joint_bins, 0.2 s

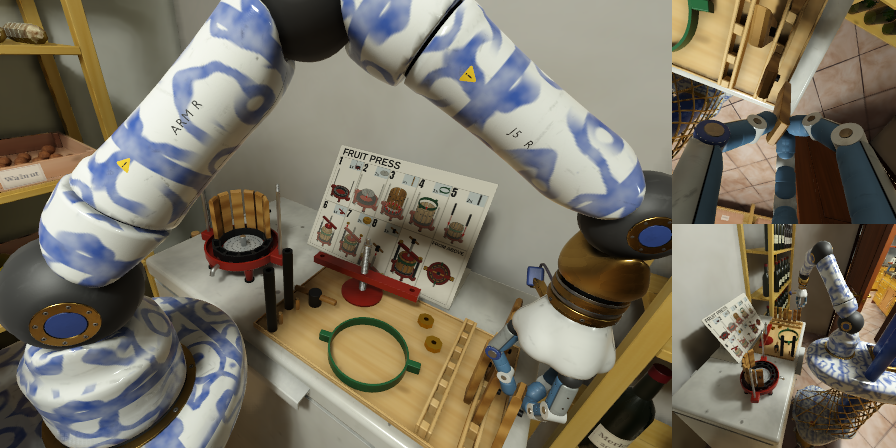R joints 28 37 -39 94 26 58 21, 341 -405 153, 0 0 -100, -11 -99 0, 8, tips 0 -16 146, 9 6 144, -7 6 144. Torso joints 586. Base. Camera 9 -330 514, 72 48 -50, 58 -81 5

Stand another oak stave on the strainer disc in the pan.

125 116 122 118 119 147 135 0 128 129 128 129 127 129 126 128 128 128 128 128 128
